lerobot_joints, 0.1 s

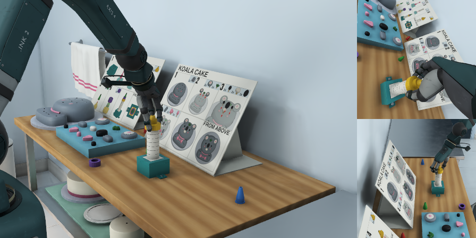R joints -23 27 104 12 -13, 607 234 948, 8 -12 -99, 84 55 0, 38, tips 14 18 124, 22 72 125, 4 72 125. Torso joints 587. Base. Camera -116 -687 1285, 64 72 -27, 75 -66 1
{"j1.pos": -22.5, "j2.pos": 26.7, "j3.pos": 103.6, "j4.pos": 11.8, "j5.pos": -13.4, "grip.pos": 40, "thumb_x.pos": 14.0, "thumb_y.pos": 18.5, "thumb_z.pos": 124.4, "index_x.pos": 21.7, "index_y.pos": 71.9, "index_z.pos": 125.3, "middle_x.pos": 3.7, "middle_y.pos": 71.5, "middle_z.pos": 125.0, "t1.pos": 587.2, "forward.pos": 0.0, "left.pos": 0.0, "turn_left.pos": 0.0}

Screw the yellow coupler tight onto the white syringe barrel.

{"j1.pos": -21.6, "j2.pos": 26.8, "j3.pos": 103.4, "j4.pos": 12.6, "j5.pos": -1.0, "grip.pos": 24, "thumb_x.pos": 16.2, "thumb_y.pos": 27.9, "thumb_z.pos": 123.3, "index_x.pos": 21.1, "index_y.pos": 65.8, "index_z.pos": 124.2, "middle_x.pos": 3.8, "middle_y.pos": 68.3, "middle_z.pos": 124.0, "t1.pos": 587.2, "forward.pos": -0.2, "left.pos": 0.0, "turn_left.pos": 0.0}
